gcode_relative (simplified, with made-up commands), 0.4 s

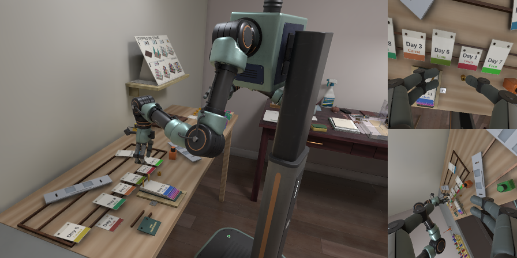R 331 -74 251, 35 79 -50, -30 -41 -86, 67, tips 0 -43 142, 12 41 143, -12 41 143. L 364 333 92, 0 0 -100, 41 -91 0, 47, tips 0 32 136, 12 -32 137, -12 -32 137. Base. Camera -315 952 615, 54 -75 -39, -80 -60 5

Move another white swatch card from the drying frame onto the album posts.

T1 G91 G1 X0.3 Y-0.4 Z-0.1 A0.0 B0.0 C0.0 S66.9
T2 G91 G1 X84.7 Y-34.0 Z-0.4 A-0.1 B0.0 C5.0 S56.4
T2 M100 (thumb) 0.0 2.0 -0.5
T2 M100 (index) 0.0 -1.5 -0.1
T2 M100 (middle) 0.0 -1.8 -0.5
